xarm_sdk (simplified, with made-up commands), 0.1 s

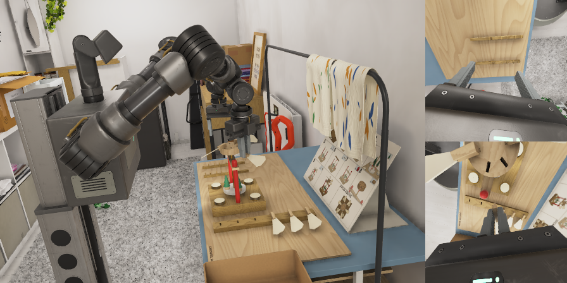R 504 -34 977, 0 5 -100, 87 50 2, 9. L 467 367 931, 0 0 -100, -96 28 0, 88. Base. Camera 349 -1137 1407, 5 95 -32, 99 -8 -11
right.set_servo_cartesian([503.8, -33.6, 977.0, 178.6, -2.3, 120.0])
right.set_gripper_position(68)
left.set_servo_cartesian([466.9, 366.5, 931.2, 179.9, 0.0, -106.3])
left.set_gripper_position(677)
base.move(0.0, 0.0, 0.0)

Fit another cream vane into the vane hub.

right.set_servo_cartesian([500.6, 13.4, 1026.9, 178.8, -1.2, 137.5])
right.set_gripper_position(0)
left.set_servo_cartesian([467.0, 366.6, 931.2, 179.9, 0.0, -106.3])
